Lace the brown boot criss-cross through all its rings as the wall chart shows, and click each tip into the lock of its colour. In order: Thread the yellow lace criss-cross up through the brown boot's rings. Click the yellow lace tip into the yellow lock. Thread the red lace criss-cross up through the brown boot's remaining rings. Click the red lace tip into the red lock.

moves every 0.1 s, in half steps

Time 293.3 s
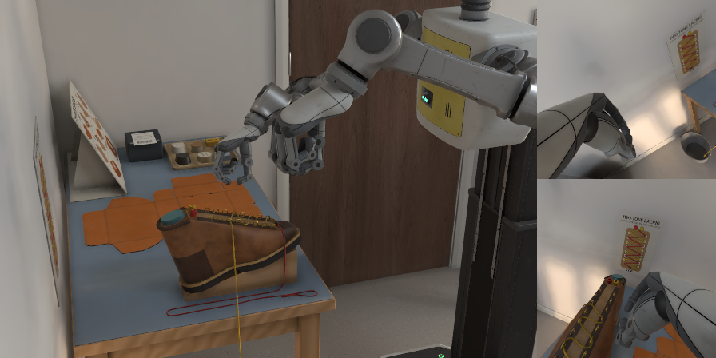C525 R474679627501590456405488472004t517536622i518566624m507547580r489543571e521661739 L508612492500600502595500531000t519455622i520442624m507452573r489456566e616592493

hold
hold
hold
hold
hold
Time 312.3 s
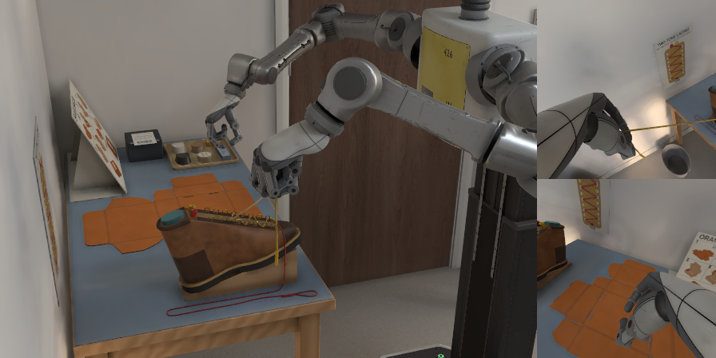C525 R465687710525592470405517472004t517536622i518566624m507547580r489543571e545616786 L499629506495599516596500528000t519453622i520442624m507452568r489454560e609611493

L508514516502500500500t501491496
L513530532504500500500t501491496
L519546548504500500500t501491496
L524560559504500500500t501491497
L528568567506500500500t501491497
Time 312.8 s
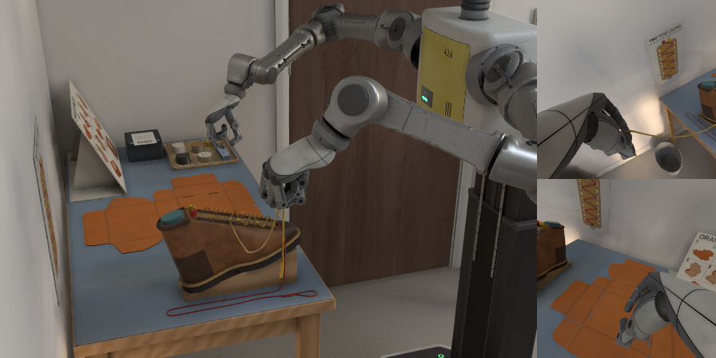C525 R465687710526592470405517472004t517536622i518566624m507547580r489543571e545616786 L503640517495598519596499529000t519453622i520442624m507452568r489454560e613615493

L528574573508500500500t501491496
L530576575508500498500t501491496
L530576575506502498500t501491496
L528574575506500500500t501491496
L528572575506500500500t501491496
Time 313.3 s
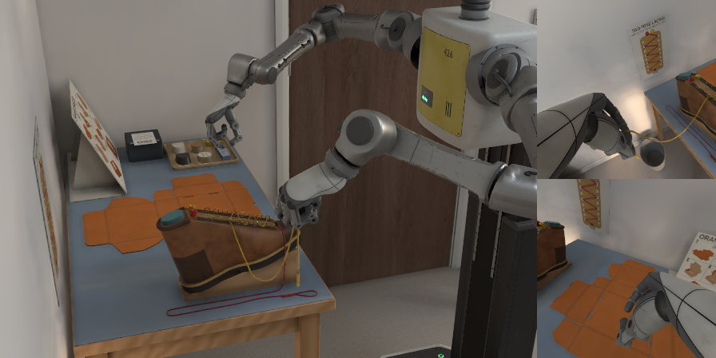C525 R465687710526592470405517472004t517536622i518566624m507547580r489543571e545616786 L509658535496597524596497529000t519453622i520442624m507452568r489454560e617628495

L528570579506500498500t501491496
L526566581506500498500t501491496
L522560579t501491496
L520554576504502500500t501491496
R502498498 L518546572t501491496
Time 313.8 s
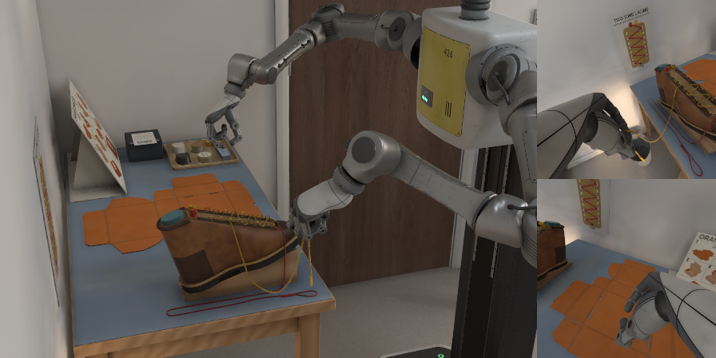C525 R465687710525592470405517472004t517536622i518566624m507547580r489543571e545616786 L515675556497596528596495528000t519453622i520442624m507452568r489454560e615645500

L516540568502500500500t501491496
L514536568502500500500t501491496
L514536570t501491497
L514534572t501491497
L514530572t501491496
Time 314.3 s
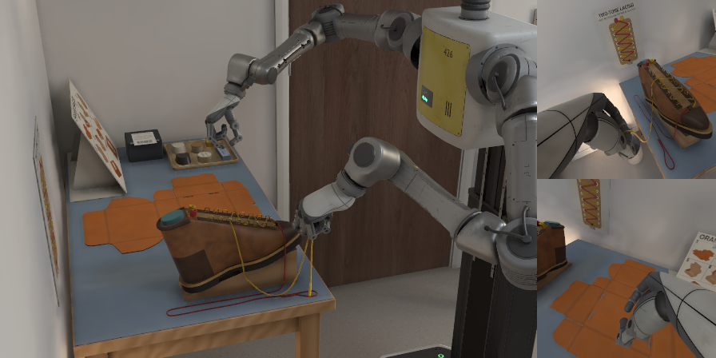C525 R465687710525592470405517472004t517536622i518566624m507547580r489543571e545616786 L519686577497596529596495528000t519453622i520442624m507452568r489454560e610660509

L512528572t501491496e469548543
L512528572t501491496e469546545
L512530574t501491496e471548549
L512530574t501491496e473548553
L510528572t501491496e473544553
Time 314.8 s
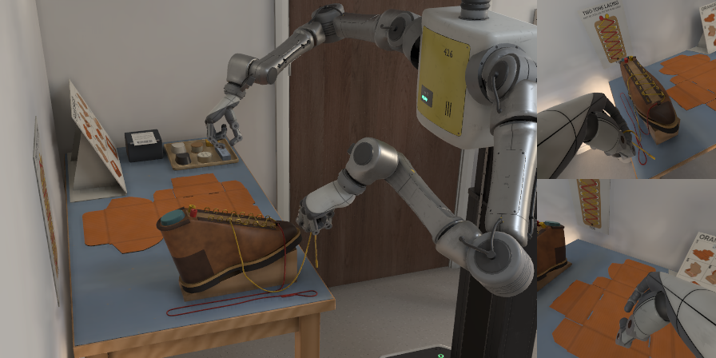C525 R465687710525592470405517472004t517536622i518566624m507547580r489543571e545616786 L522694596497596529596495528000t519453622i520442624m507452568r489454560e603673522

L508528572t501491496e473542555
L502526568t501491496e471536555
L496524566t501491496e469530553
L490522562t501491496e465526553
L486520558t501491497e467522549
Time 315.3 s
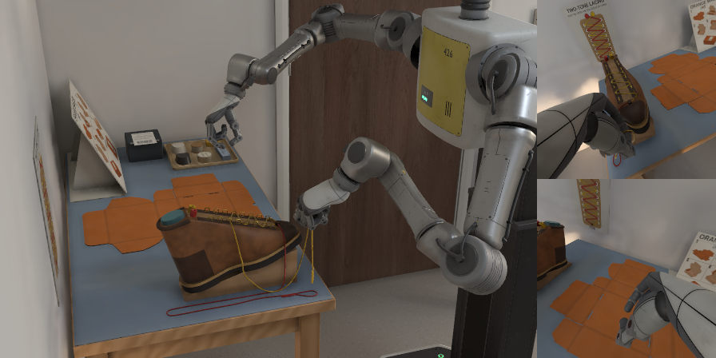C525 R465687710526592470405517472004t517536622i518566624m507547580r489543571e545616786 L520701614497596529596495528000t519453622i520442624m507452568r489454560e595682536

L483518546t501491497e471516541
L485516536t501491496e479510533
L487518528t501491496e485510526
L489520524t501491496e489508522
L487522522t501491496e489506522
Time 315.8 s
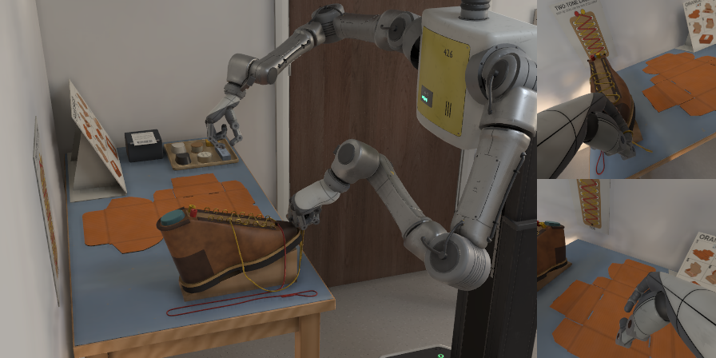C525 R465687710525592470405517472004t517536622i518566624m507547580r489543571e545616786 L516706623497596529596495528000t519453622i520443623m507452568r489454560e590686545

L485522522t501490496e489506522
L483526520t501490496e489506520
L482530518t501490496e490506518
L482536516t501490496e494506518
L480540513t501490496e496506516
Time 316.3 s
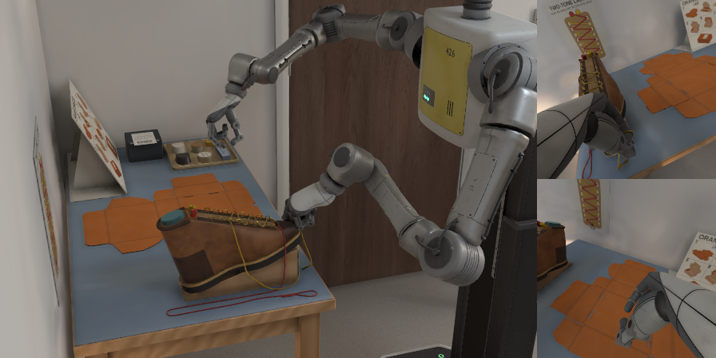C525 R466687710525592470405517472004t517536622i518566624m507547580r489543571e545616786 L513711630494596528596497529000t519453622i520442624m508454564r489455557e588687551

L480550511t501490496e498506512
L480564511t501490496e504508510
L484580508t501490496e514510506
L494504496500500500500t501490496
L498502496t501491496
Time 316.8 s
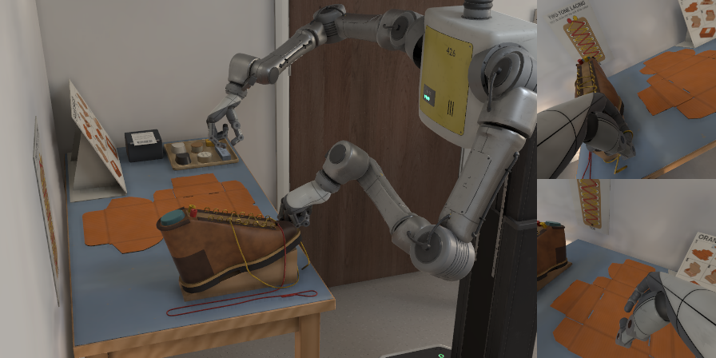C525 R466688711525592470405517473004t517536622i518566624m507547580r489543571e544616786 L510711632492598521596502529000t519453622i520442624m507452568r489455556e583687556

Lt501491496
Lt501491496
Lt501491496
L498508488506502496500t501491496
L498506490t501491496
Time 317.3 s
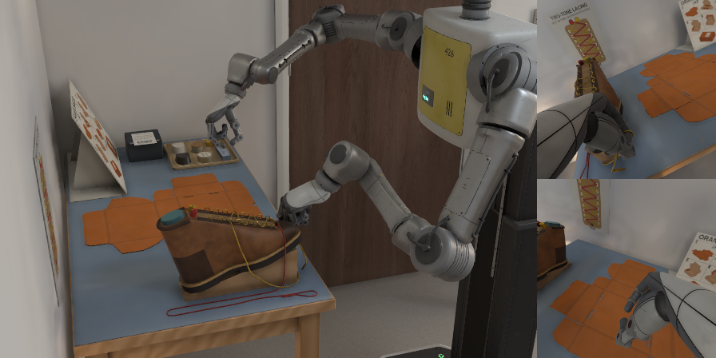C525 R466687710525592470405517472004t517536622i518566624m507547580r489543571e544616786 L510711633491597523595502530000t519453622i520442624m507452568r489455556e584688556

Lt501491496
L500504492t501491496
L502504492t501491496
L502502494t501491496
Lt501491496
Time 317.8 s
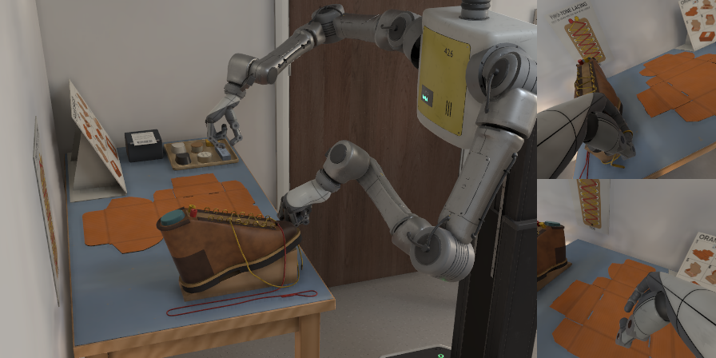C525 R465687710525592470405517472004t517536622i518566624m507547580r489543571e545616786 L511711633492597523595501530000t519453622i520442624m507452568r489455557e585688556

L500502496t501491496
L502500496t501491496
L502500496t501491496
L502500496t501491496
Lt501491496
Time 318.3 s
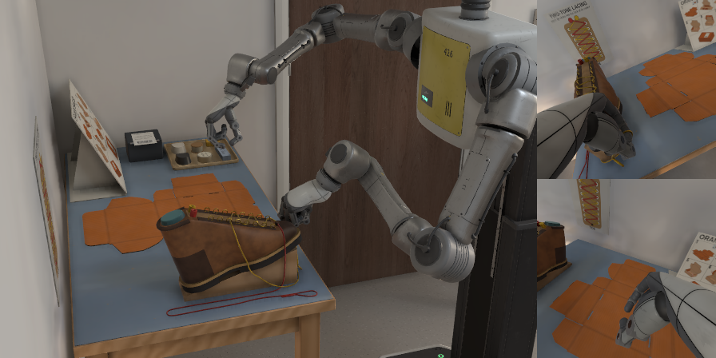C525 R465687710525592470405517472004t517536622i518566624m507547580r489543571e545616786 L511711633492597524595500530000t519453622i520442624m507452568r489454558e585689557

Lt501491496
Lt501491496
Lt501491496
Lt501491496
Lt501491496
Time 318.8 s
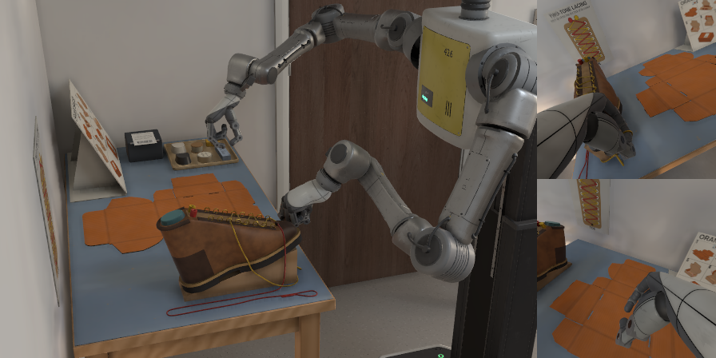C525 R465687710525592470405517472004t517536622i518566624m507547580r489543571e545616786 L511711633492597524596500530000t519453622i520442624m507452568r489454558e585689557

Lt501491496
Lt501491496
Lt501491496
Lt501491496
Lt501491496
L500500498502502500500t501491496
L498502510502508498500t501491496e488492498
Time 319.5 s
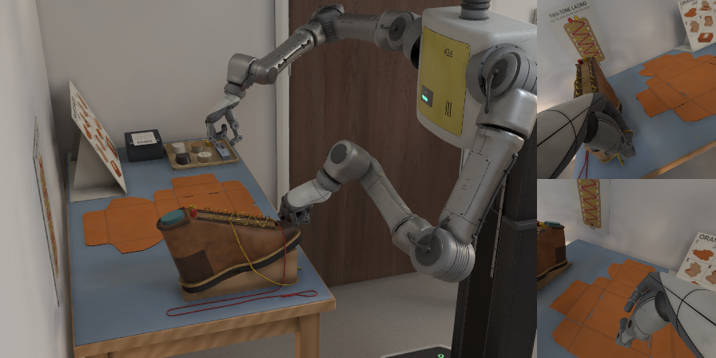C525 R465687710525592470405517472004t517536622i518566624m507547580r489543571e545616786 L511711634492597524596500529000t519453622i520442624m507452568r489454559e585689557

L497502526502514496500t501491496e478488505
L497502538502518494500t501491496e470488511
L497502546502520494500t501492497i501509496
L495506544502520494500t501491496
L493510540502520496500t501491496i502510495
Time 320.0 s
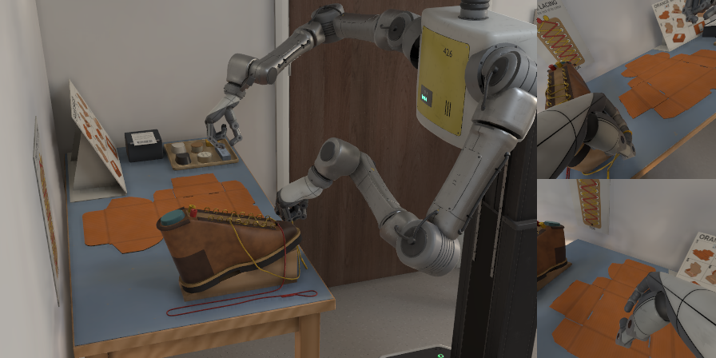C525 R465687710525592470405517472004t517536622i518566624m507547580r489543571e545616786 L509713644502597525599495513000t519453622i519442624m507452568r489454560e578686560

L491514536502520498500t501491496
L487520530502518498500t501491496
L485524528502516500500t501491496
L485526526500516500500t501491496
L485528524500514500500t501491496
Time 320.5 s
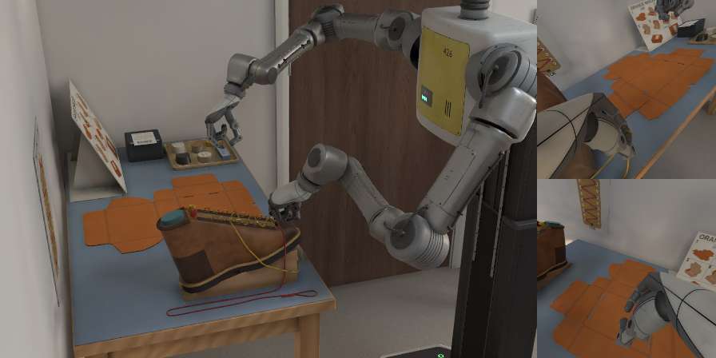C525 R465687710525592470405517472004t517536622i518566624m507547580r489543571e545616786 L506719653507597525600493497000t519453622i520442624m507452568r489454560e573684563

L483528522502512502500t501491496e480490513
L483526522502512502500t501491496
L482522518502510502500t501491496
L482522516500508500500t501491496
L482522516500508500500t501491496
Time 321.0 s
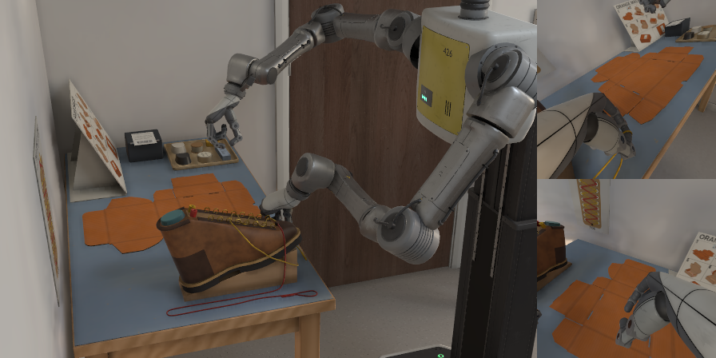C525 R465687710525592470405517472004t517536622i518566624m507547580r489543571e545616786 L500727658510597524599493487000t519453622i520442624m507452568r489454560e569682567

L484520516t501491496
L486516512502506502500t501491496
L494508506t501491496
Lt501491496
L502498498t501491496
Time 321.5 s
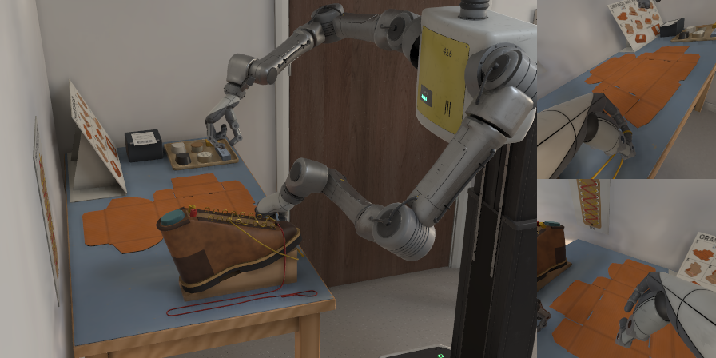C525 R465687710526592470405517472004t517536622i518566624m507547580r489543571e545616786 L498730661510596524598494484000t519453621i520442624m507452568r489454560e567682570

Lt501491496
Lt501491496
Lt501491496
Lt501491496
Lt501491496
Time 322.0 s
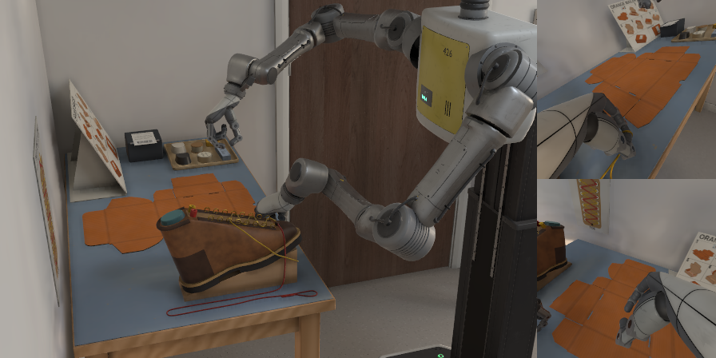C525 R465687710526592470405517472004t517536622i518566624m507547580r489543571e545616786 L498730661510596524598494484000t519453621i520442624m507452568r489454560e567682570

Lt501491496
Lt501491496
Lt501491496
Lt501491496
Lt501491496
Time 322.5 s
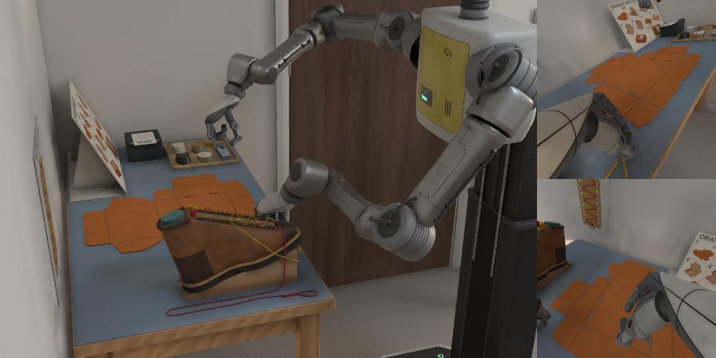C525 R465687710526592470405517472004t517536622i518566624m507547580r489543571e545616786 L498730661510596524598494484000t519453621i520442624m507452568r489454560e567682570

Lt501491496
Lt501491497
Lt501491497
Lt501491496
Lt501491496
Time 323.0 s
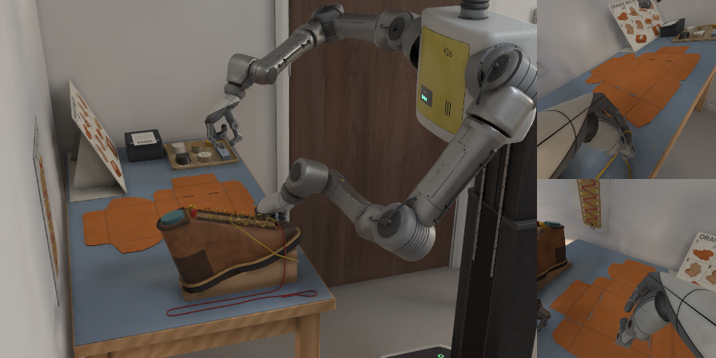C525 R465687710526592470405517472004t517536622i518566624m507547580r489543571e545616786 L498730661510596524598494484000t519453622i520442624m507452568r489454560e567682570

Lt501491496
Lt501491496
Lt501491496
Lt501491496
Lt501491496
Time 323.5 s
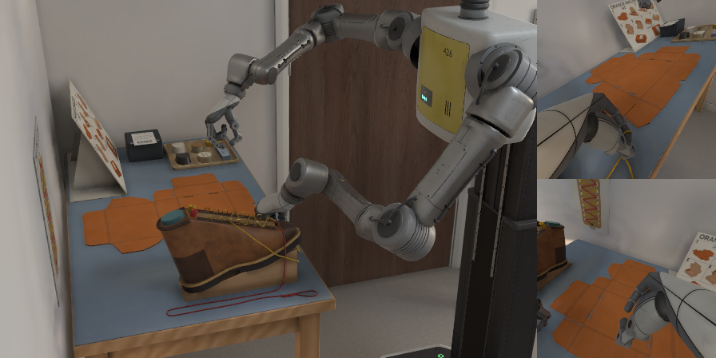C525 R465687710526592470405517472004t517536622i518566624m507547580r489543571e545616786 L498730661510596524598494484000t519453622i520442624m507452568r489454560e567682570

Lt501491496
Lt501491496
Lt501491496
Lt501491496
Lt501491496
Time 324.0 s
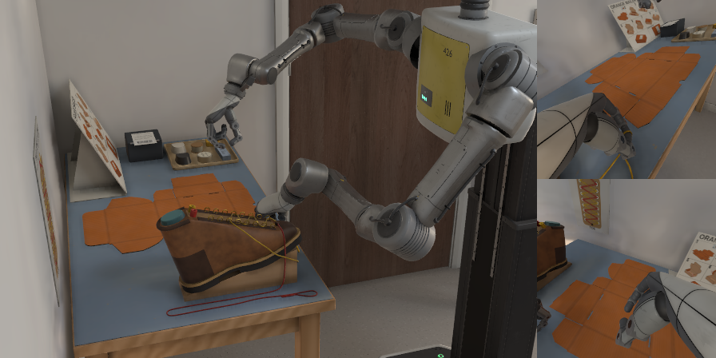C525 R465687710526592470405517472004t517536622i518566624m507547580r489543571e545616786 L498730661510596524598494484000t519453621i520442624m507452568r489454560e567682570

Lt501491496
Lt501491496
Lt501491496
Lt501491496
Lt501491496
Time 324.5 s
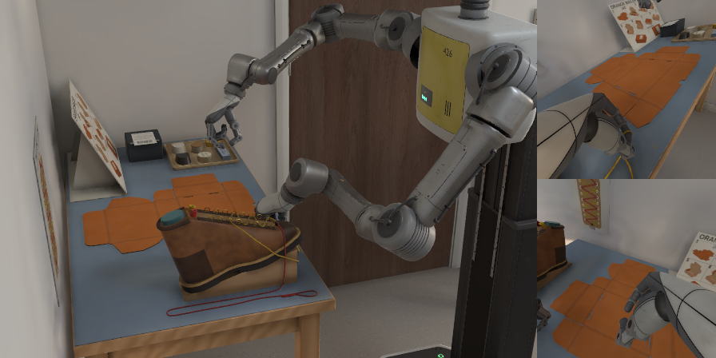C525 R465687710526592470405517472004t517536622i518566624m507547580r489543571e545616786 L498730661510596524598494484000t519453621i520442624m507452568r489454560e567682570

Lt501491496
Lt501491496
Lt501491496
Lt501491496
Lt501491496
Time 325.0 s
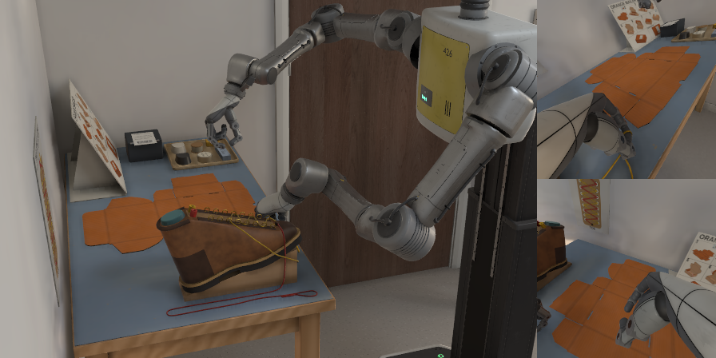C525 R465687710526592470405517472004t517536622i518566624m507547580r489543571e545616786 L498730661510596524598494484000t519453621i520442624m507452568r489454560e567682570

Lt501491496
Lt501491496
L498500500t501491496
L488502500t501491496
L478502503t501491496
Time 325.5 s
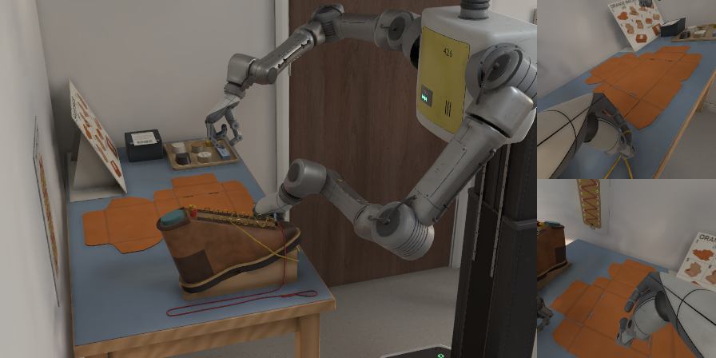C525 R465687710525592470405517472004t517536622i518566624m507547580r489543571e545616786 L496730661510596524598494484000t519453621i520442624m507452568r489454560e567682570

L476502503t501491496
L476502503t501491496
L476502501t501491496
L476502501t501491496
L480502501t501491496
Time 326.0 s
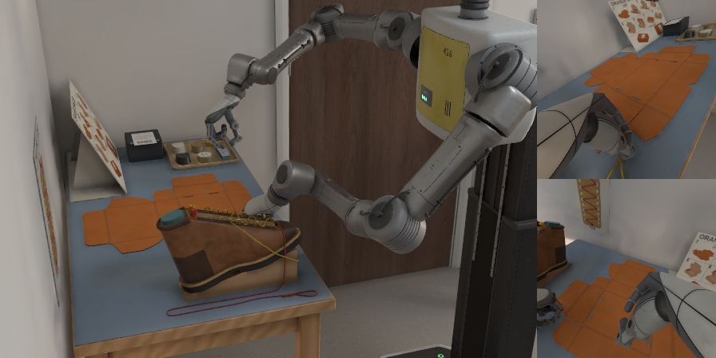C525 R465687710525592470405517472004t517536622i518566624m507547580r489543571e545616786 L489731662510596524598494484000t519453621i520442624m507452568r489454560e563679574

L486502500t501491496
Lt501491496
Lt501491496
Lt501491496
Lt501491496
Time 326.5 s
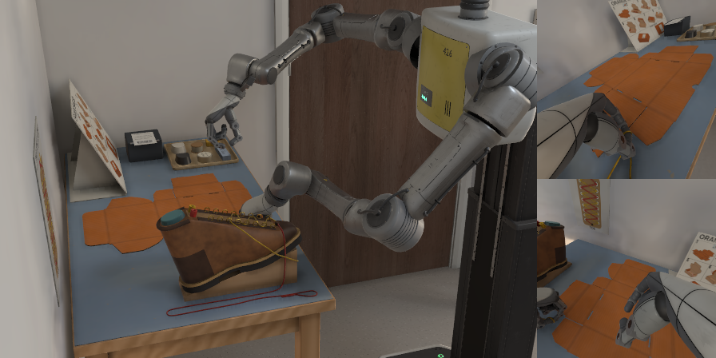C525 R465687710525592470405517472004t517536622i518566624m507547580r489543571e545616786 L487732662510596524598494484000t519453621i520442624m507452568r489454560e562679575

L502498498t501491496
Lt501491496
L502498496t501491496
Lt501491496
Lt501491496
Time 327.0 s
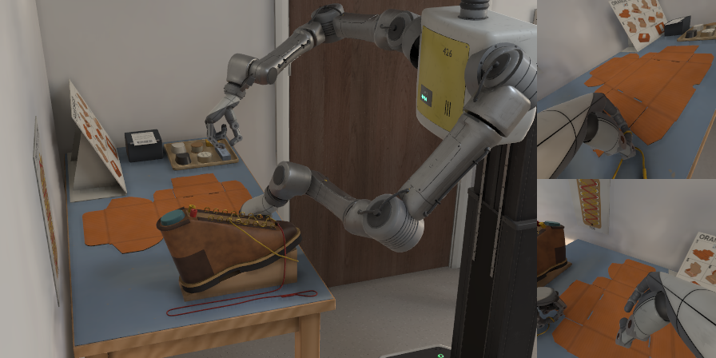C525 R465687710526592470405517472004t517536622i518566624m507547580r489543571e545616786 L487732662510596524598494484000t519453621i520442624m507452568r489454560e562679574

Lt501491496
Lt501491496
Lt501491496
Lt500493497i501508495m500500501r500500501
Lt499501499i500502497m500501506r500502505
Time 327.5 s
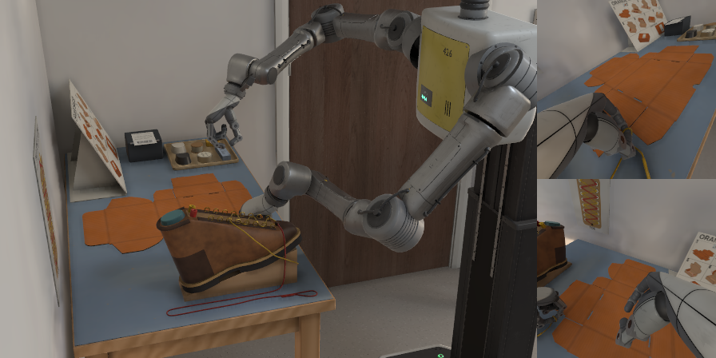C525 R465687710526592470405517472004t517536622i518566624m507547580r489543571e545616786 L487732662510596524598494484000t519453621i520442624m507452569r489454561e562679574

Lt498509501i499495499m499501509r500501506
Lt498511501i499493500m499499508r500503508
Lm500500507r500501507
Lm500501504
Lm500501502
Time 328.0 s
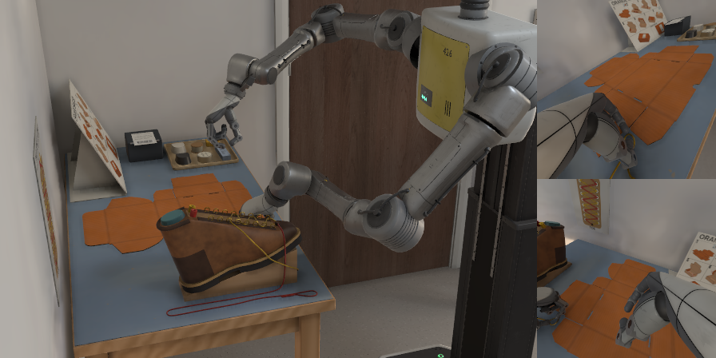C525 R465687710526592470405517472004t517536622i518566624m507547580r489543571e545616786 L487732662510596524598494484004t517464622i519435624m507453580r489456571e562679574

hold
hold
hold
L502492498
L502484498
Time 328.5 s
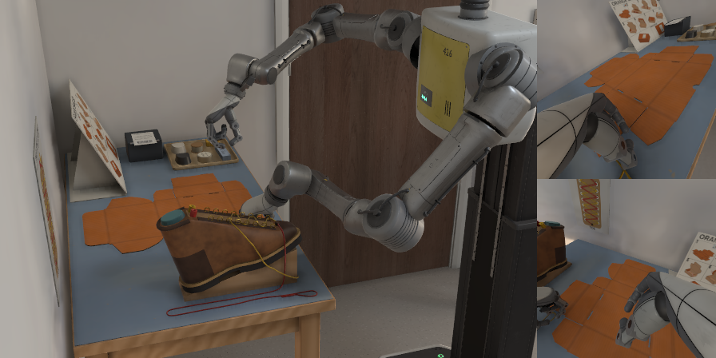C525 R465687710526592470405517472004t517536622i518566624m507547580r489543571e545616786 L487731662510596524598494484004t517464622i519435624m507453580r489456571e562679574

L502478500e486488496
L502478500
L502478498
L502480498
L502484500
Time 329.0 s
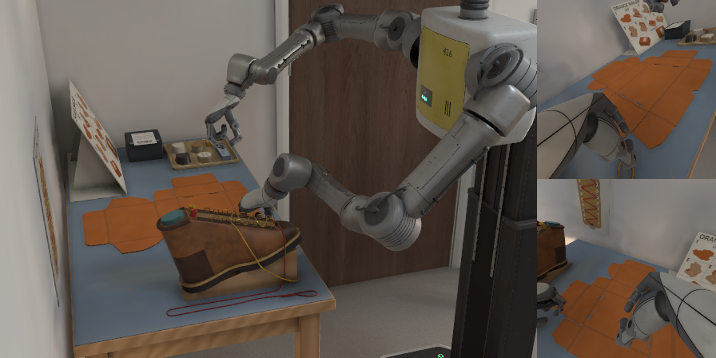C525 R465687710526592470405517472004t517536622i518566624m507547580r489543571e545616786 L487726662510596525599494484004t517464622i519435624m507453580r489456571e560677573

hold
hold
hold
hold
hold
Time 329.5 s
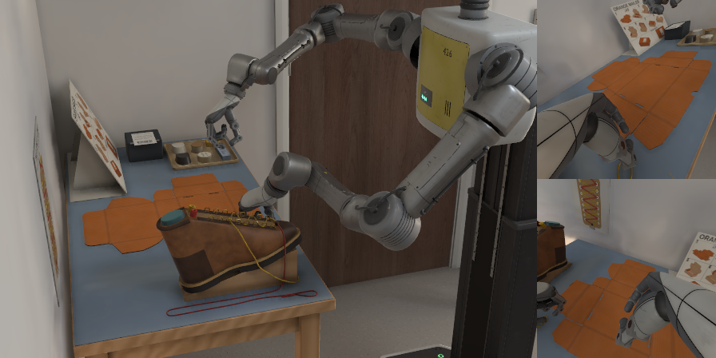C525 R465687710526592470405517472004t517536622i518566624m507547580r489543571e545616786 L487725662510596524598494484004t517464622i519435624m507453580r489456571e560677573

hold
hold
hold
hold
hold
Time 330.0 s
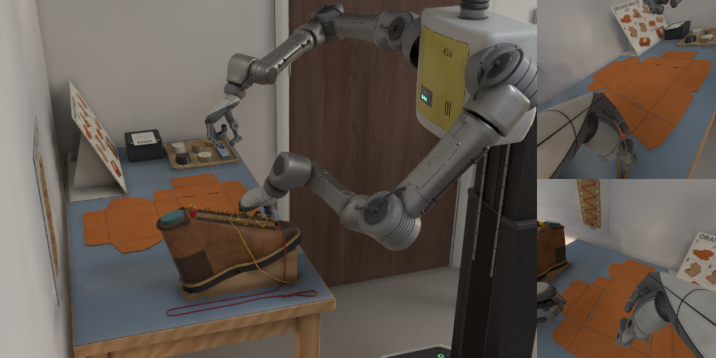C525 R465687710526592470405517472004t517536622i518566624m507547580r489543571e545616786 L487725662510596524598494484004t517464622i519435624m507453580r489456571e560677573

hold
hold
hold
hold
L502478498
L502456498
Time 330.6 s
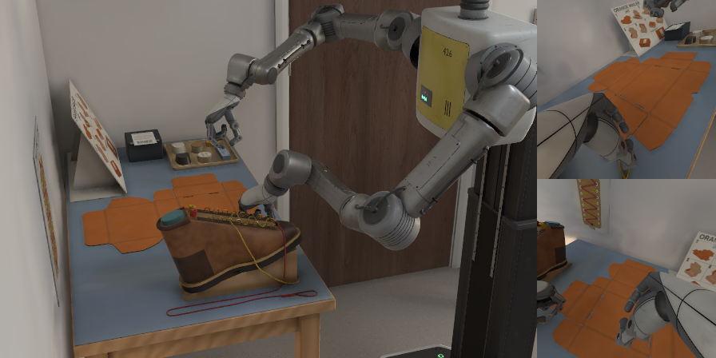C525 R465687710526592470405517472004t517536622i518566624m507547580r489543571e545616786 L487723662510596525599494484004t517464622i519435624m507453580r489456571e560676572

L502430498
L504412498
L508400492500498498500e470466485
L516396482500496498500e471464479
L531402463500492498500e487476468
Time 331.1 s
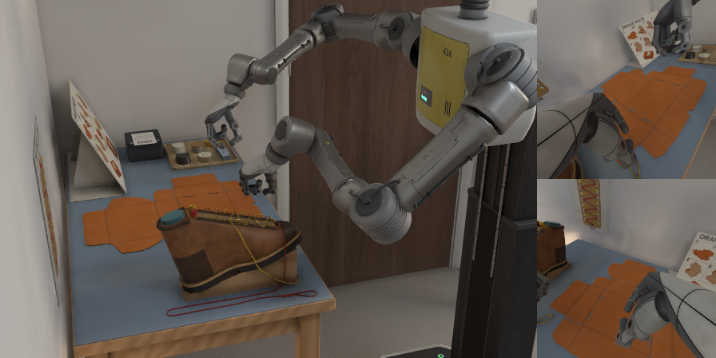C525 R465687710526592470405517472004t517536622i518566624m507547580r489543571e545616786 L489699659509596525599494486004t517464622i519435624m507453580r489456571e554670568

L545414447502486498500e503488458
L556430433504482496500
L562444424504482496500
L562452416502482496500
R504500496 L558458410502482494500
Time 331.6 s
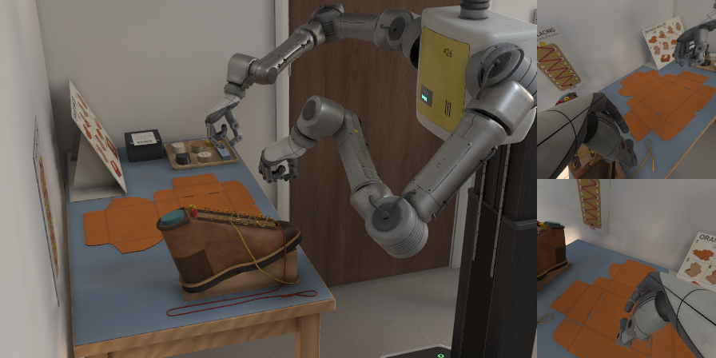C525 R465687710525592470405517472004t517536622i518566624m507547580r489543571e545616786 L503683641506595530600493502004t517464622i519435624m507453580r489456571e560671555

R512506486500494500500 L548464405502484494500
R523512471500484502500 L541470401502486496500e542494429
R535520455500476502500 L531476395502488496500e548488423
R544528441498470502500 L523482389502490496500e556484421
R552532433498464502500 L515488388502492496500
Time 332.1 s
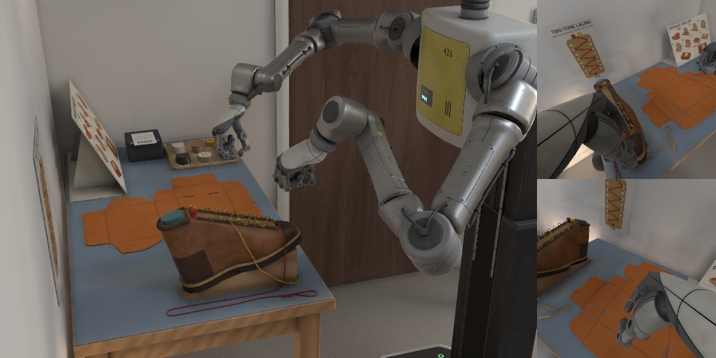C525 R472692702529592474411516458004t517536622i518566624m507547580r489543571e543620785 L511676617506594533599490512004t517464622i519435624m507453580r489456571e573670536

R554534429498462502500 L509492386502494496500
R556536427498460502500 L507494388502494496500
R556536425498460502500 L507494388502494496500
R558534424498462502500 L507494388502494498500
R556534427498462502500 L507494388502494498500
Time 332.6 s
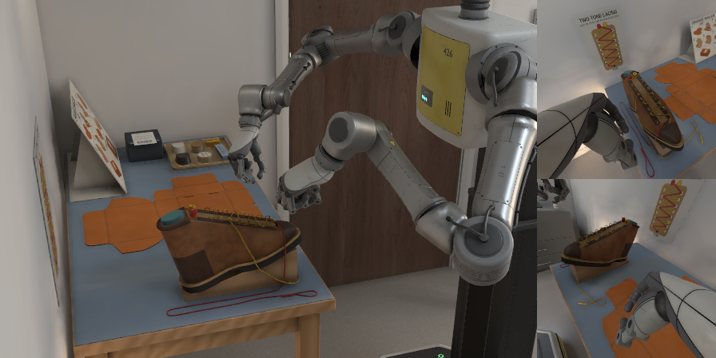C525 R487703681535593485434513426004t517536622i518566624m507547580r489543571e538632778 L512675585507593536597486518004t517464622i519435624m507453580r489456571e592663517

R556538425498462502500 L507494388502494498500
R554544423498464500500 L507494390502494498500
R548556421500474500500 L507494390502494498500
R540564423500484500500 L507494390502494498500
R530564431 L507494390502494498500
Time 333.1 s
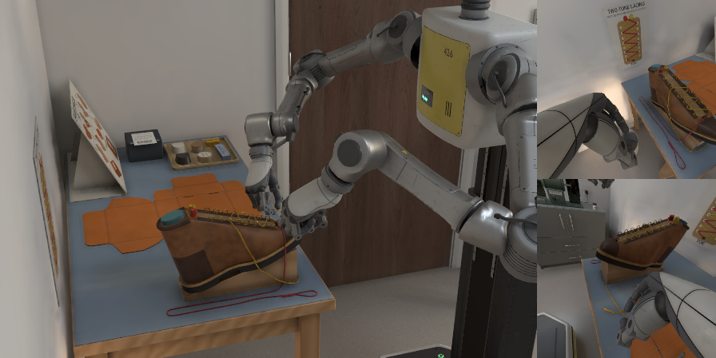C525 R499717661538592494454513412004t517536622i518566624m507547580r489543571e531648765 L513673555507592538596484522004t517464622i519435624m507453580r489456571e610653505

R520562441498498502500 L507492392502494498500
R515554458 L505492402502494498500
R511544472 L506494416502494498500
R508536484 L504496438
R504530490 L503496460500498500500
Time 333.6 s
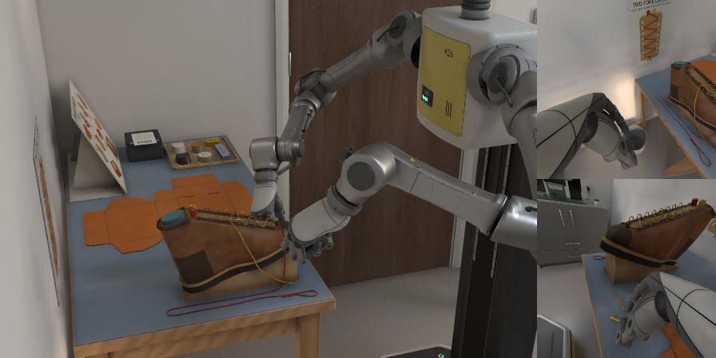C525 R502730651537593493454512412004t517536622i518566624m507547580r489543571e531660755 L514672533507591541595481526004t517464622i519435624m507453580r489456571e620644500

R504516496 L502496482
R502504500
L502498502
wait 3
R500500502 L502498504
L502498506
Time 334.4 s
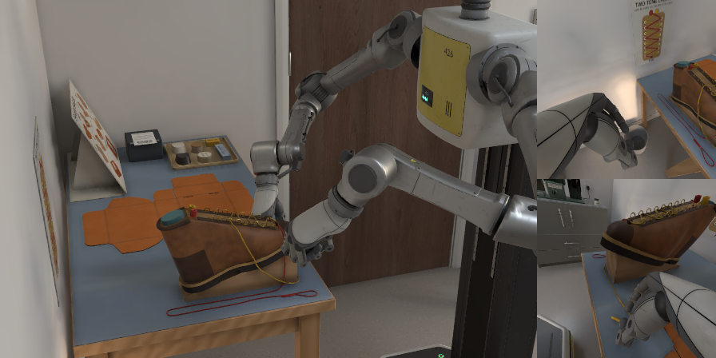C525 R502731651537593493454512412004t517536622i518566624m507547580r489543571e532661754 L514672531506591540595482526004t517464622i519435624m507453580r489456571e620643499

L502498506
hold
hold
hold
R502510504
R502522504
